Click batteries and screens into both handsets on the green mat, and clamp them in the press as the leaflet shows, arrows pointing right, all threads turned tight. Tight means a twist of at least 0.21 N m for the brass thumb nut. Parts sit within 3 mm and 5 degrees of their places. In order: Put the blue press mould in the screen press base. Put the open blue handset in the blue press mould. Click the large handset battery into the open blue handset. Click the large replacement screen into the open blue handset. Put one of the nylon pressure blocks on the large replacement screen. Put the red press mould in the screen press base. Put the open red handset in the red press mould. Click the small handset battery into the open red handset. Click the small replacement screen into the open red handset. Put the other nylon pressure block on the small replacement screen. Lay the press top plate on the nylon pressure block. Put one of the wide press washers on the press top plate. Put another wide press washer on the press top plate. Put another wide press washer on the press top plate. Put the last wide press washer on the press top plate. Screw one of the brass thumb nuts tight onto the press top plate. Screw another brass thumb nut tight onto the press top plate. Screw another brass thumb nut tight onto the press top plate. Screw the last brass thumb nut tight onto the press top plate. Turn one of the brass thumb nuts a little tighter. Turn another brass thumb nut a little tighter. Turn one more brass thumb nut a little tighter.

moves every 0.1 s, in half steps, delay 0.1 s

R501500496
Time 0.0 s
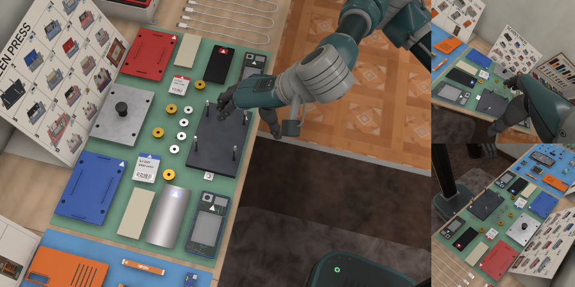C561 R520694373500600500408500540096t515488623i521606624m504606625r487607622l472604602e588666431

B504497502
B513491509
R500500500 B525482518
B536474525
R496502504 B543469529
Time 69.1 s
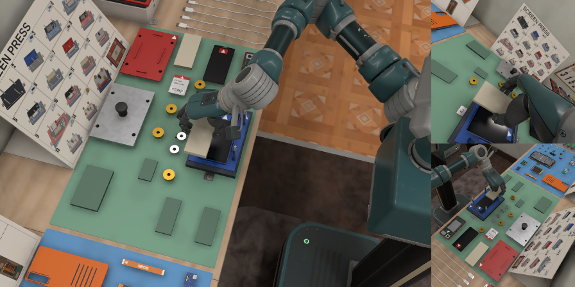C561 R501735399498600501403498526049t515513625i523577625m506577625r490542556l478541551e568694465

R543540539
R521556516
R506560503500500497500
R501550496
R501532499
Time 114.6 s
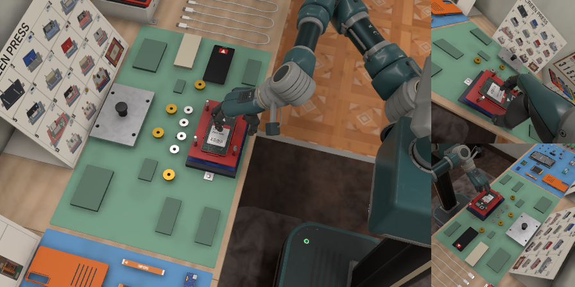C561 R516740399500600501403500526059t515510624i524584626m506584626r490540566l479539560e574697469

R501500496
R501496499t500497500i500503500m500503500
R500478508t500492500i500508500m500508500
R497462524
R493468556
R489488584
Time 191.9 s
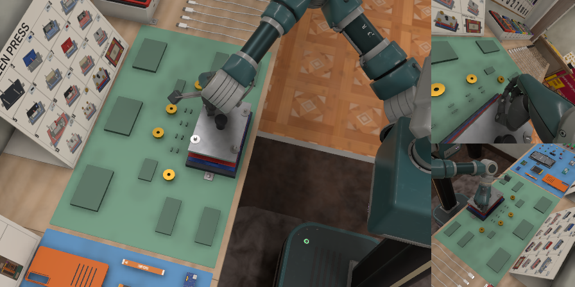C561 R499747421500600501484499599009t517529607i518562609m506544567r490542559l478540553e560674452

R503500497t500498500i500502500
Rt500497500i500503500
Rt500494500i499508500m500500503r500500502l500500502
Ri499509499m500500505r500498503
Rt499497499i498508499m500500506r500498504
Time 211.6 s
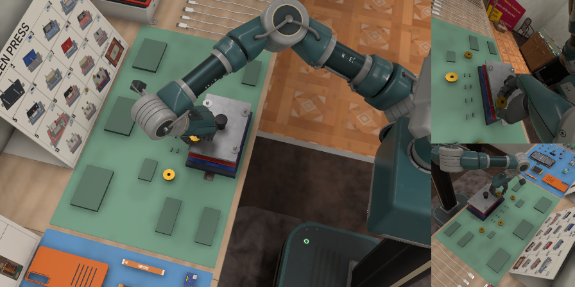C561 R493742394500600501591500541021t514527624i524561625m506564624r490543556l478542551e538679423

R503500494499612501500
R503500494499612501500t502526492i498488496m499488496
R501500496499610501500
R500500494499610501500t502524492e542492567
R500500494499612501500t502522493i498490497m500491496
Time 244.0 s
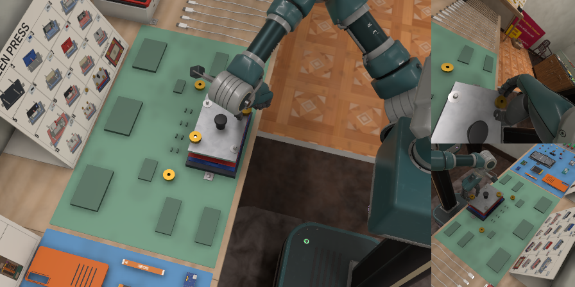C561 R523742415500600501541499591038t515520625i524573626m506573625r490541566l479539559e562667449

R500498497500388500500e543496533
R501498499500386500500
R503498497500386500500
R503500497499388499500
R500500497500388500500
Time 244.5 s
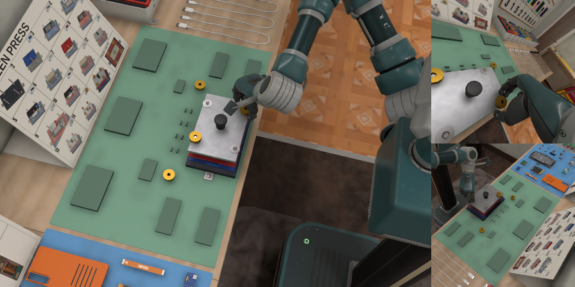C561 R523741415501600501444500583038t515520625i524573626m506573625r490541566l479539559e577670462

R500498497499388501500
R501498499499388501500
R501498499497392500500e612568549
R500500497497400500500
R498500496499408501500
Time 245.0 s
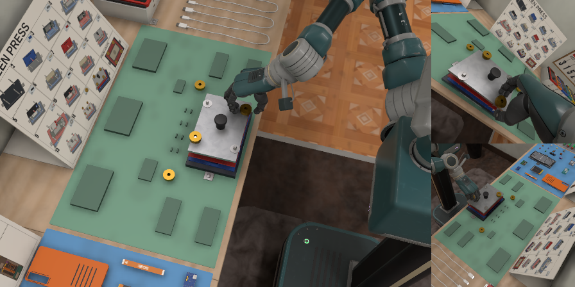C561 R523741415501600502400501501038t515520625i524573626m506573625r490541566l479539559e602685476

R499500499497432503500
R500498500496468502500
R501498499497492500500
hold
Rt500502500i499497500m500499500
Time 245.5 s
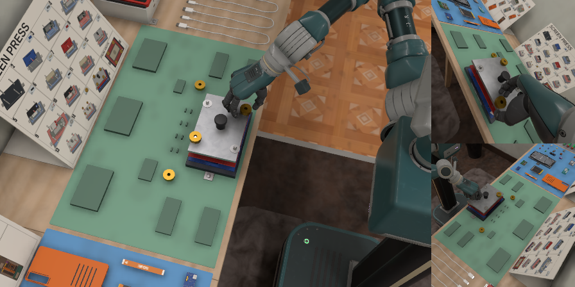C561 R523741415500600501404500471038t515520625i524573626m506573625r490541566l479539559e608690477

Rt500507500i499492500m500495500
R500500497500504500500
Rt500506500i500493499m500495500
R500500497500504500500t500501499m500495500
R501500499500504500500t501502499m500498500
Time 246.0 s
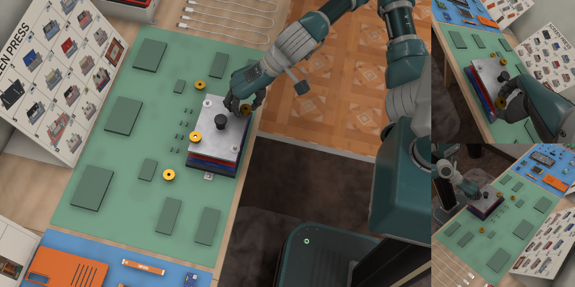C561 R523742415500600501404500473026t514525625i524565626m506567625r490541566l479539559e607690477

R501500499500506500500t502521494i499490497m500492497r500500499l500500499
R503500497501526499500t504538485i497482494m499486493r500500497l500500497
R501500496501560499500t506548475i496475489m499480489e466494496
R500498497501586499500t507543478i496476490m499483491r500500497
R499498499501600501500t508540480m499484492r500500497l501501498
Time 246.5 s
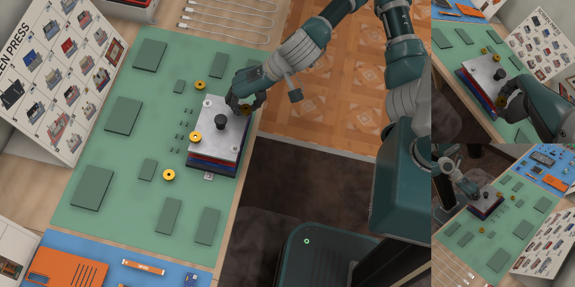C561 R523742415501600501401501510019t512529624i521564625m506563624r490541563l479539557e601688476

R499498499503608500500t508536484i500479493m499486494l501501498
R499498499503612500500t507532487i500481494m500489496r500500497l501501498e387440444
R499498499503614500500t506527490i499484495m501492497l500500498
R500498497503614500500t507521493i497488496m500495498r500501497l500500498e401448430
R500500497503612500500t508515496i497491497m500497499l500500498e418442424
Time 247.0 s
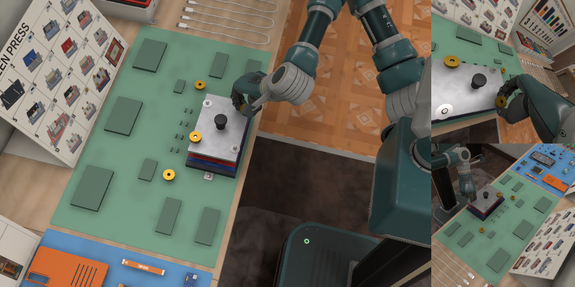C561 R523742415500600500453500588019t511529624i524563626m506563624r490541559l479540553e574674462

R501500499503612500500t508511498i498493498m500499500r500501497l500501498e437440424
R501498499503614500500t508509498i499494498e451452432
R501500499500614500500t508511498i499492498r500501498l500501499
R501500499500612500500t507516496i498490497m500497499e469500472
R501500499500612500500t507519495i498488496m500495498r499501499
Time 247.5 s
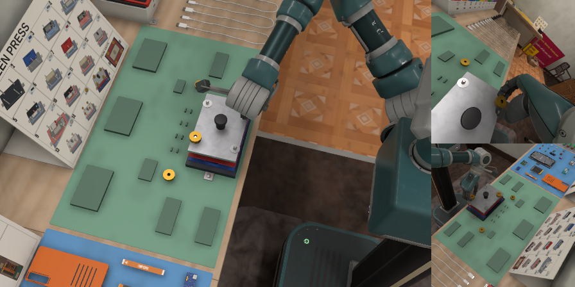C561 R523742414500600501556499583021t513527624i524563626m506563624r490542556l478542551e562666448

R500500497500612500500t507521494m500495498
R501500499500614500500t507520494i498488496e497512506
R501500499500614500500t506519494r500501500e508518521
R501500499500612500500
R501500499499612501500
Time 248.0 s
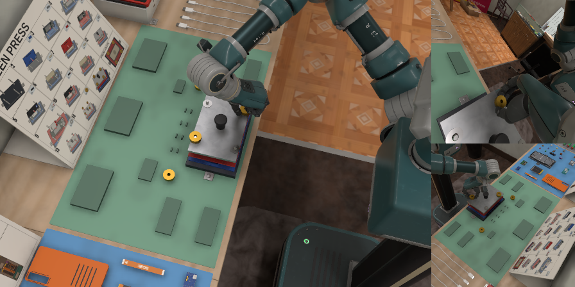C561 R523742414500600502600500509020t514528624i524564626m506563624r490543556l478542551e562669451

R501500499499612501500
R501500499499614501500e554536560
R503500497499614501500e567550569
R503500497499612501500e579548568
R503498497497612500500t507520494i498487496
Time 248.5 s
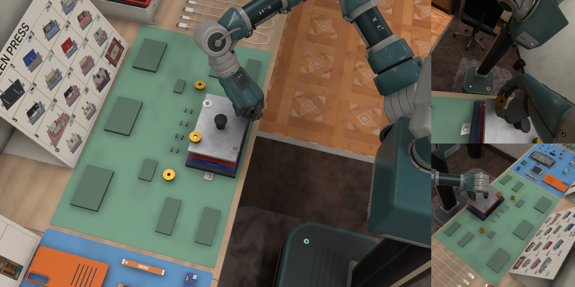C561 R523742414500600502554502416020t514528624i524564626m506563624r490543556l478542551e576677465

R503500497497612500500e593534552
R503500497499612501500e600540547
R503498497499610501500e597540539
R503498497499608501500
R503498497499598501500
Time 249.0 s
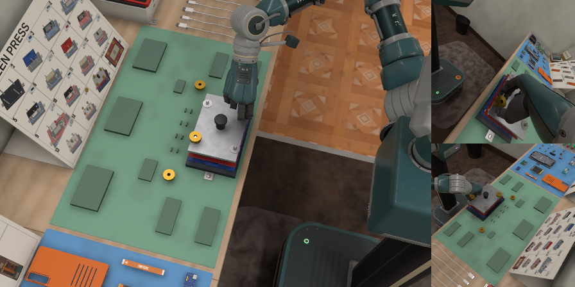C561 R523742415501600502469502405020t514528624i525564626m506563624r490543556l478542551e599685475

R503498494499562501500
R503498494499524501500
hold
Rt507519495i497487496
Rt505514496i498490497m500497499
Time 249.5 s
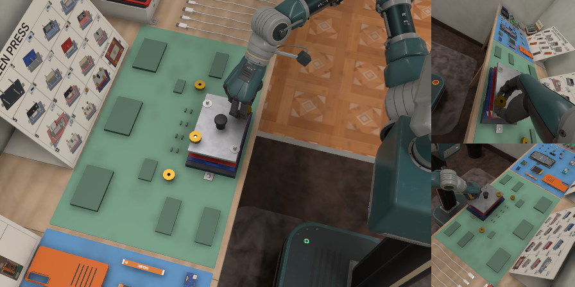C561 R523742415500600501444501417020t514528624i524564626m506563624r490543556l478542551e605685476

R504500496500504500500t502505499i499497499m500499500
R503500497500506500500t500500499i501501500m500501500
R503500497500508500500t500499500i500502500m500502500e509514505
R503500497500500500500t501499500i500502500m500502500e505522507
R503500497500462500500t501498500i500503500m500503500e480524504
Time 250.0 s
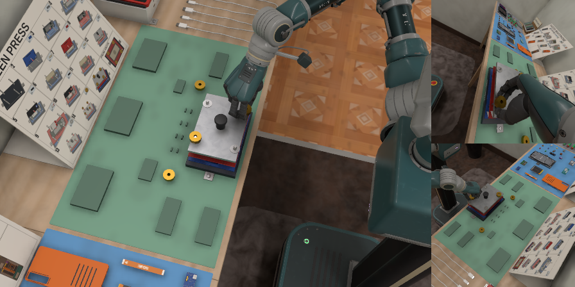C561 R523742415500600501441501419025t513525624i524566626m506565624r490543556l478542551e605687477

R501498499500420500500t501495500i500507500m500506500r500499501l500499501
R500500497500396500500i500507500m500509500r500500503l500499504
R501498496500390500500m500509501r500498506l500499503
R503498494500388500500m500503501r500499503l501499505
R501498496500386500500i499500500r500497504l501499504
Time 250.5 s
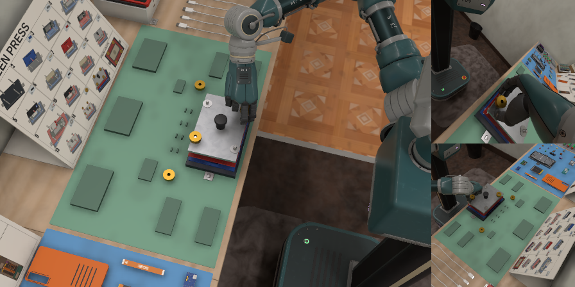C561 R523742414500600501523501403039t514521624i524573626m506575625r490541561l478540555e587688473

R501500499501386499500t501500500m500498500r500498504l501499504e407484457
R501500499501386499500e412478451
R501498499501388499500
R501500499501388499500r500501501l500500501
R501500499503386500500r500501501e445466448
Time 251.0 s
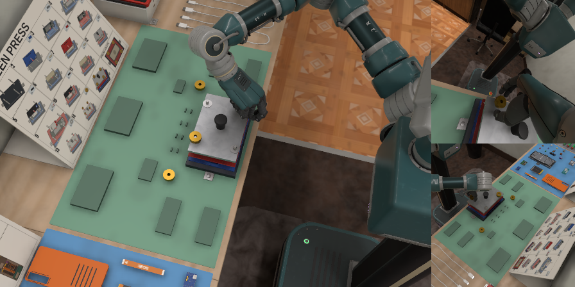C561 R523742414500600500597500477038t515520624i523573626m506573625r490540565l479539559e565685462

R501500499503386500500r500501501e460432440
R501496499503386500500e474420439
R503498500503388500500e488436454
R503498500500388500500e500448467
R500500500500386500500e509462484
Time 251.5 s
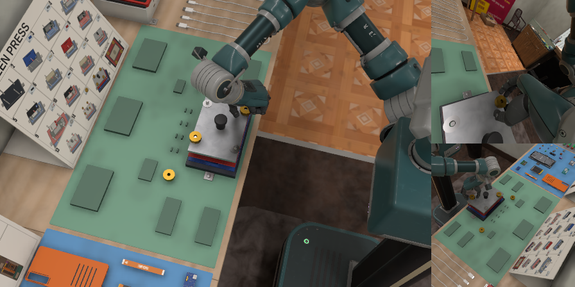C561 R523742414500600501571499571038t515520624i523573626m506573625r490540566l479539560e560669449

R501498499500386500500
R500498497500388500500
R501500499501388499500e538496529
R501500499500388500500
R503498497500388500500e565508553
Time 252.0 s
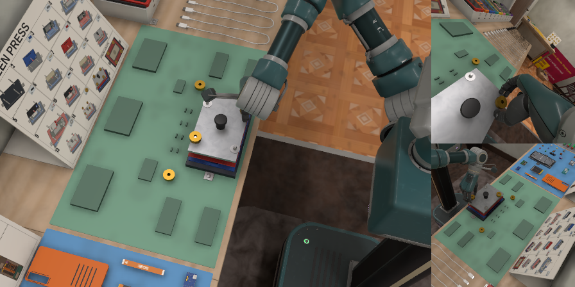C561 R523742415500600501487499599038t515520624i523573626m506573625r490540566l479539560e568666454

R501498496499386499500
R500498497500386500500
R500500497499388501500
R501500499499390501500
R501500499499392501500
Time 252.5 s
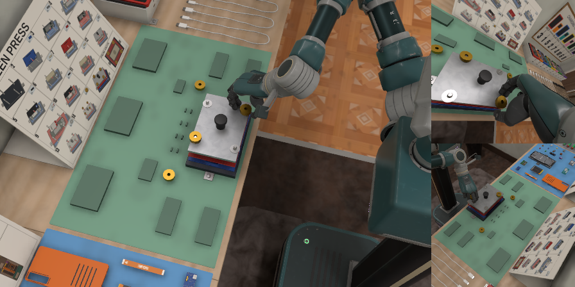C561 R523742415501600501410500543038t515520624i523573626m506573625r490540566l479539560e591677471

R501498499499398501500
R500498497497404500500
R500498497497422500500
R499500499497458503500
R499500499499486501500
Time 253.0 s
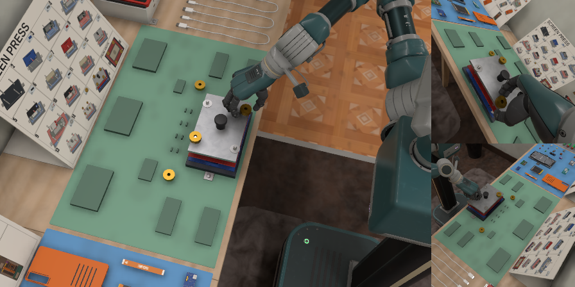C561 R523742415500600502404500472038t515520624i523573626m506573625r490540566l479539560e607690477

hold
hold
R501500499499502499500t500504500i500494500m500496500
R501500499499504499500t500510500m500490500
R500498497500506500500t500510500i500493500m500495500
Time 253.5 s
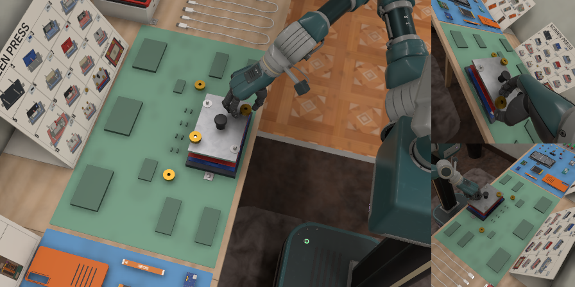C561 R523742415500600501404501472030t515524624i523569626m506569625r490540566l479539560e607690477

Rt500504500i500494500m500495500
R500498497500504500500t500504499i500496499m500499499e506492500
R500500497500510500500t502519494i499491497m500492497r500500498l500500498e501494499
R501500499501540499500t504533487i498485494m499486494r500500497l501500497e484500499
R501500499501572499500t505539482i497482493m499484492
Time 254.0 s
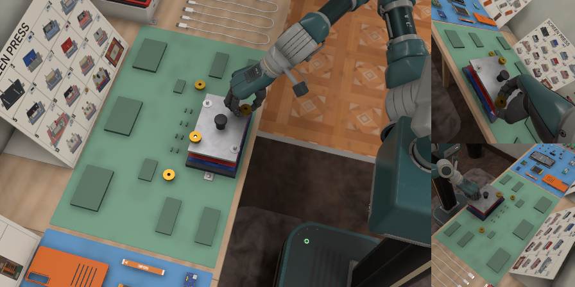C561 R523742415501600501400501492020t514528624i524564625m506563624r490540563l479539557e606689477

R500498497501594501500t506539482i497479492m499483492r500500497l501501497
R498498496501604501500m500484493r500500497
R500498497503610500500t506536484i497480493m500485494l500500498
R500498497503612500500t506533487i497483494m500487495r500500497l500500498
R500498497503614500500t506527490i497486496m499489496l500500498
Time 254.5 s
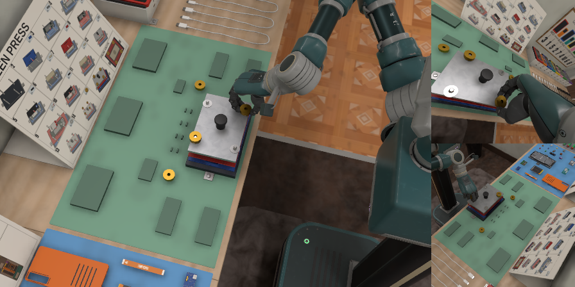C561 R523742415500600500427500568019t513528624i524563625m506562624r490540560l479540555e582677468

R501498499503614500500t506522493i499489497m500492497r500501497l500501498e407454430
R501500499503612500500t506517495i499492498m500494498l500501498e425442422
R501500499503612500500t505513497i499493498m500496499r500501498l500501498e444442425
R501498499503614500500t505511498i498495499m500497499r500501499e456456436
R501498499500614500500t504510498i498495498l500501499
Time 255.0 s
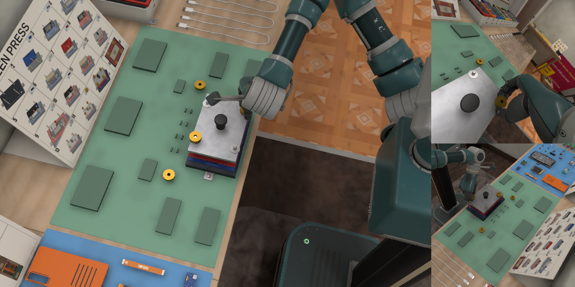C561 R523742414500600501518499598021t514527624i524564626m506563625r490541557l478541551e564665450

R501500499500614500500t505514496i499493498m500496498r499501499e472502477
R501500499500612500500m500495498r499501499
R503500497500612500500t505517495i499491497m500494497r499501499
R503500497500612500500t505521494i498489497m500492497
R501500499500614500500t505524492i498487496m499490496r500501500
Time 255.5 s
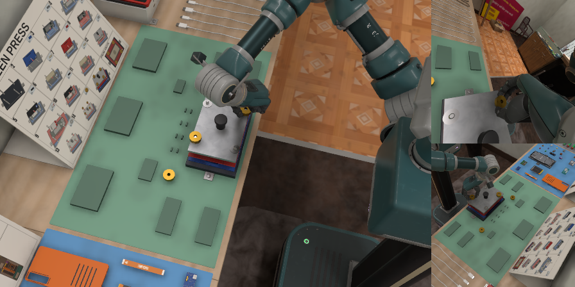C561 R523742414500600501592500539021t515528624i524564625m506563624r489542556l478542551e560667448

R501498499500614500500t505525491
R501500499500612500500
R503500497499612501500t505524492e547534556
R503498497499612501500t505523492e561544566
R503498497499612501500t505522493m500492497e570552569
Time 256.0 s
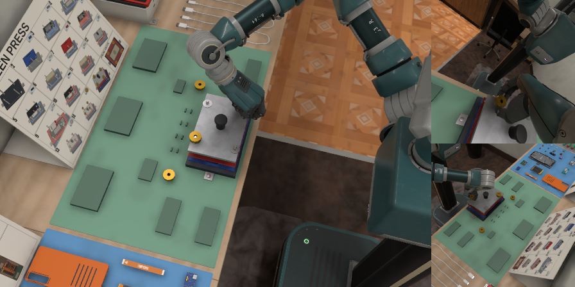C561 R523742414500600502583501444020t515528624i525564626m505562624r490543556l478542551e570674460

R503500497500612500500t505520494i497489496m501493497
R503500497499614501500t505519494m501494497e589538556
R503498497499614501500t505518495i498490497m500494498
R503498497499612501500e599538543
R503498497499608501500t504520494i498489497
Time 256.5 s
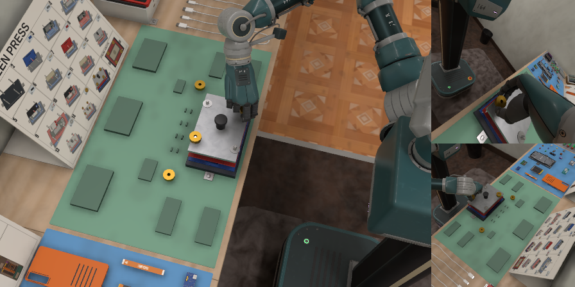C561 R523743415500600503499503400021t515528624i524564625m506562624r490543556l478542551e592682473

R503500497499606501500
R503498497497584503500
R501498496497546503500t504519494
hold
Rt505518495i499489497
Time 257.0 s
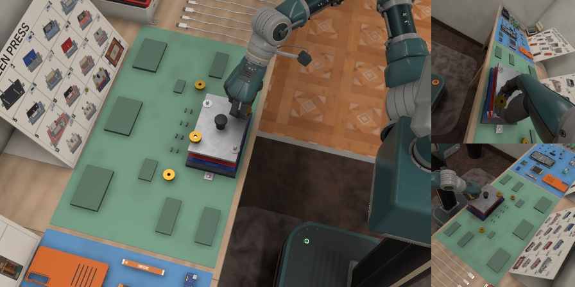C561 R523742415500600501444501417020t515528624i523564626m505562625r490543556l478542551e605685476

R503498494500500500500
R503498494500502500500t502510498i499494499m500497499
R503500497500504500500t500501500i499500500m500499500
R503500497500506500500t500499500i499501500m500501500e509510505
R503500497500508500500i500502500m500502500e506516505
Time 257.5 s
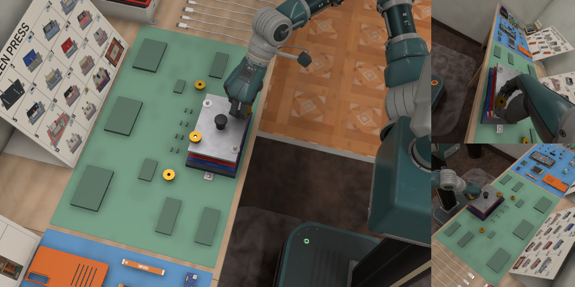C561 R523742415500600501442501419023t514526625i523565626m505563625r490543556l478542551e605685476

R503500497500488500500t500499500i500502500m500503500e495524506
R503500497501446499500t501498500i500503500m500503500e465532503
R501500499501408499500t501494499i500507499m500509500r500499502l500499501
R500500497500392500500t501495500m501509500r500500504l501498505
R501498496500388500500t500497500r500499504l500499503
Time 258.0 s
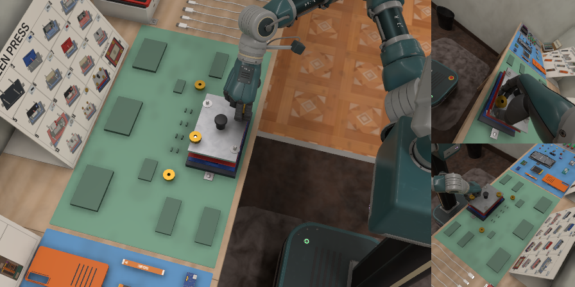C561 R523743415500600502501502400037t515520624i523572625m506573625r490542559l478540554e594689475

R504498496500386500500m501502500r500498506l501498506
R503498497500386500500t500501500m500499500r500498505
R501500499501386499500r500500503e407484454
R500500497501388499500r500500502l500500502
R501498496501388499500r500500502e422484449
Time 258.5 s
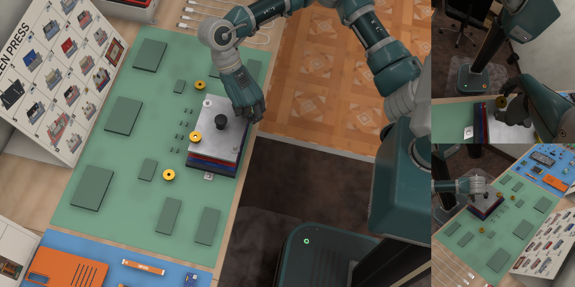C561 R523742414500600500580500439037t515521624i523573625m506573625r490541564l479539558e571687466

R501498499503386500500e438472449
R503498500503386500500e450442442
R501498499503388500500e464428441
R503498500503388500500e479430446
R501500501503386500500e491438457
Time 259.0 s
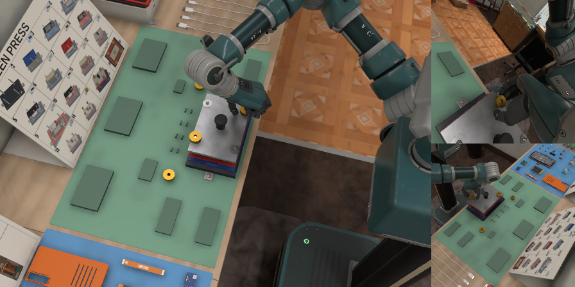C561 R523742414500600501594500535037t515521624i523573625m506573625r490541566l478539559e560674452

R501500501500386500500
R500498500500386500500
R501498499500388500500
R501498499500388500500
R501498496500388500500
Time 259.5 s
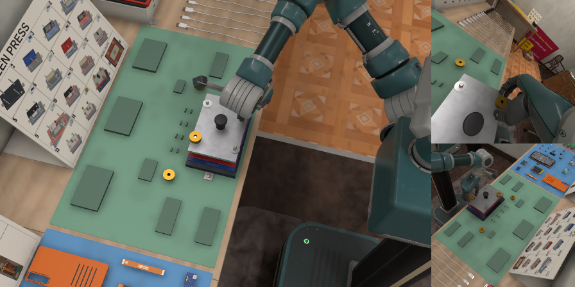C561 R523742414500600501520499598037t515521624i523573625m506573625r490541566l478539559e563670452

R500500497500388500500e555504544
R500500497500386500500
R501498499500386500500
R503498497500388500500e604540570
R503498497499388501500
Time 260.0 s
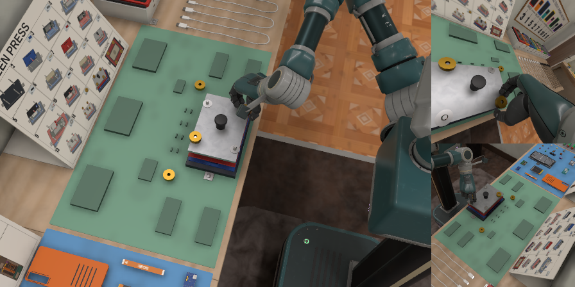C561 R523742415501600501428500569037t515521624i523573625m506573625r490541566l478539559e582674467

R501500496497390500500
R501500499499394501500e610568548
R499500499499400501500
R499498499499408501500
R499498499496436502500
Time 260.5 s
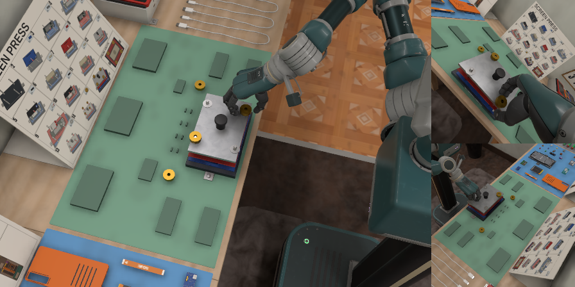C561 R523742415500600503401501484037t515521624i523573625m506573625r490541566l478539559e605689477

R499498499496472502500
hold
R503500497500500500500
hold
R501500499t500501500
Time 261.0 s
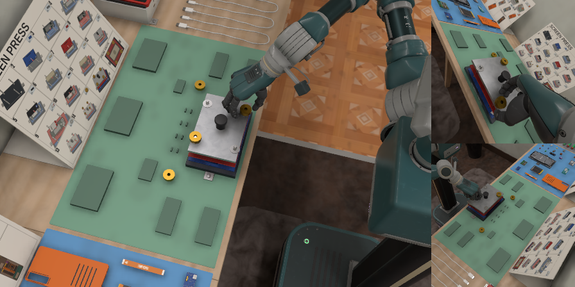C561 R523742415500600502404500471037t515521624i523573625m506573625r490541566l478539559e608691478

Rt500505500i500495500m500494500
R500500497500502500500i500490500m500490500
R500500497500504500500t500505500m500496500
R500498497500506500500t500504500i500496500m500495500
Rt500503499m500499500
R501498496500506500500t502523493i499491497m500490496r500500498l501500499
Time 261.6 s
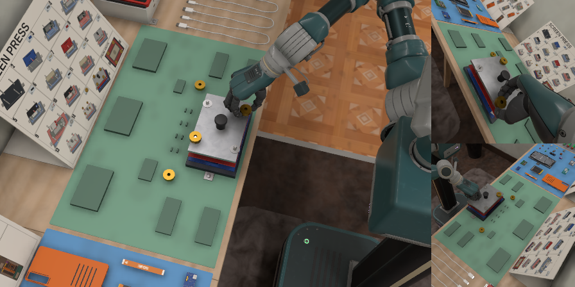C561 R523742415500600501403500474025t515525625i524565625m506565625r490541566l478539559e607691478

R503500497500530500500t504539483i497482493m499483492r500500497l501500497
R501500499501562499500t506545477i497478491m499480489
R500498497501588499500t507542478m499481490r500500497
R500498497501602499500t507538482i497479492m500482492r500500497l501501498e415444469
R500498497501608501500l501501498
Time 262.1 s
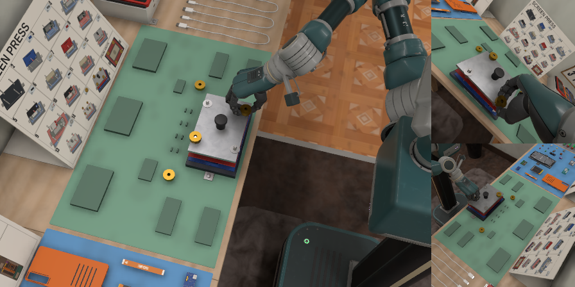C561 R523742415501600501402501521019t513529623i524564625m506562624r490541562l479539556e596683474

R500498497503612500500t507534485i497483494m499485494r500500497l501501498
R500498497503612500500t507529489i498486496m498487495l500500498e389448435
R500498497503612500500t507523492i498489496m498490496r500501497l500500498
R501500499503612500500t507518495i498491498m500493498l500500498e418458429
R501500499501614499500t507514496i498493498m500494498r500501498l500501498e437450427
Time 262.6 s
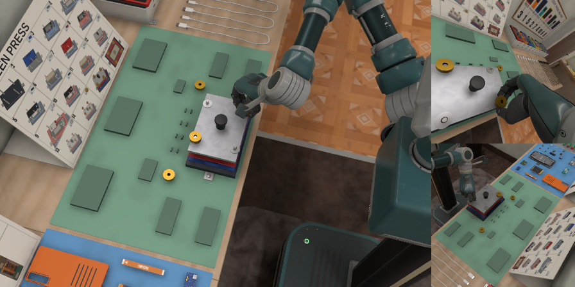C561 R523742414499600501463499593020t513528624i524564625m505563625r490541558l479540553e570671458

R501498499501614499500t506513497m500495498r500501498
R501500499501614499500e460492461
R501500499500612500500t506517495i499491497m500493497r499501499l500501499
R503500497500612500500t506522493i499490497m500492497r499501499
R503500497500612500500t507525492i498488496m500490496e490512499
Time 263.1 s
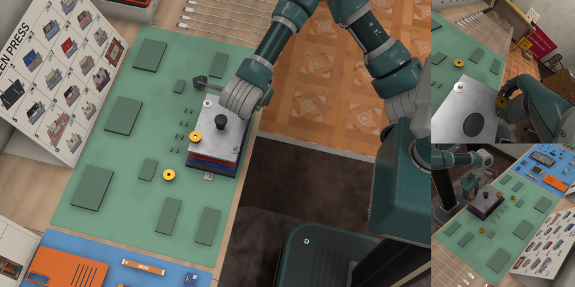C561 R523742414500600501565499576021t514527624i524564625m506562625r490542556l478542551e560668448

R503500497500614500500t507527491i498487496m500489496
R503500497499614501500t507526491m500490496
R501500499499612501500
R501500499499612501500t507523492i497488496m500491496
R501500499497614500500t507521493i497490496m500492497
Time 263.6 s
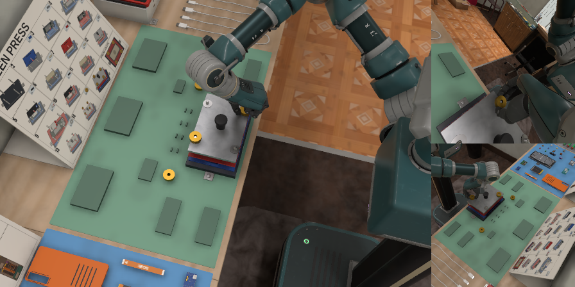C561 R523743414500600502600500497020t514528624i524563625m506562625r490543556l478542551e563671454

R503500497497614500500t507520494i498490497m500493497e557534559
R503500497499612501500t507519494i499491497e568540564
R503500497499612501500e580542564
R503498497499612501500e588536558
R501500499499614501500t507521494i498490497
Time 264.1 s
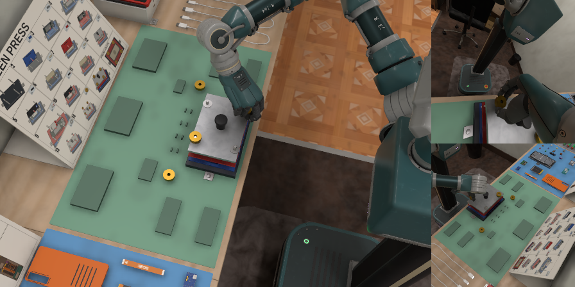C561 R523743414500600502552502415021t514527624i524563625m506562624r490543556l478542551e581679468

R501500499499614501500t508523493m499492497e599536546
R503498497497612503500i498489496e598546540
R501500499497606503500
R501498499497594503500m500491497
R501498496499558501500
